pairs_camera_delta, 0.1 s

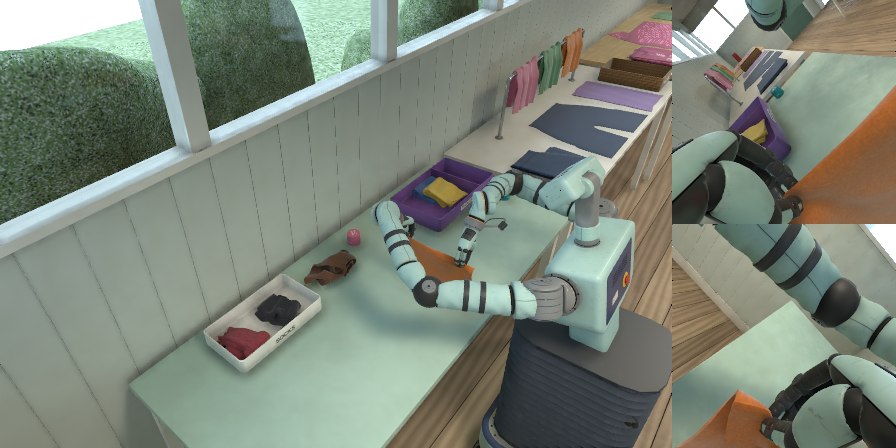R 412 125 1596, -1 84 54, -67 40 -63, 0, tips 17 35 103, 18 49 104, 4 47 103. L 246 48 1713, 12 74 66, -63 57 -52, 1, tips 13 -36 102, 18 -50 104, 3 -49 103. Base. Camera 1267, -5 -80 -59

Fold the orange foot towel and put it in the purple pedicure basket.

R: position x=-11 y=+21 z=-5 rotation rx=+0.3 ry=+0.4 rz=-0.6 thumb thumb_x=-2 thumb_y=+11 thumb_z=-5 index index_x=+0 index_y=-9 index_z=-4 middle middle_x=+0 middle_y=-2 middle_z=-1 | L: position x=-13 y=+21 z=-3 rotation rx=-0.2 ry=-0.1 rz=+0.2 grip=-1 thumb thumb_x=+2 thumb_y=-9 thumb_z=-4 index index_x=-1 index_y=+8 index_z=-3 middle middle_x=+0 middle_y=+2 middle_z=-1 | base forward=+0 left=+0 turn_left=+0.0
